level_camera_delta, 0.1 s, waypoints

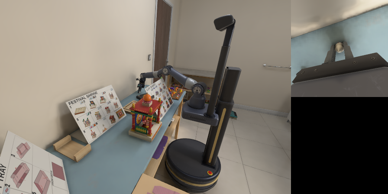R -62 614 1618, -24 97 11, 42 0 91, 26. Base. Camera 632, 1 39 92, 100 -3 0

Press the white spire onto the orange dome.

R500490500500500500474 B500500500
